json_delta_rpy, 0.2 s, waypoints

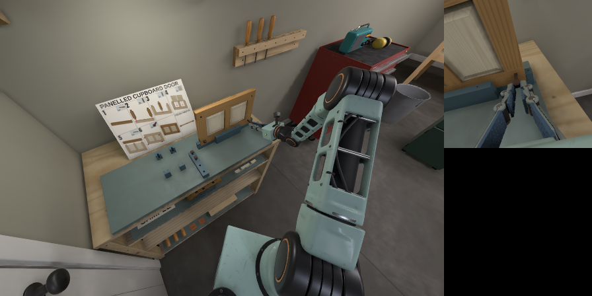R 679 150 895, 59 66 -45, 75 -67 0, 13. Base. Camera -7 154 1524, 60 16 -79, 26 -97 0

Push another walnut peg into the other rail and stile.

{"arm": {"position": {"x": 10.7, "y": 11.5, "z": 0.0}, "rotation": {"roll": -0.5, "pitch": -0.1, "yaw": -0.5}, "grip": 0.00}, "base": {"forward": -0.4, "left": 0.4, "turn_left": 0.0}}
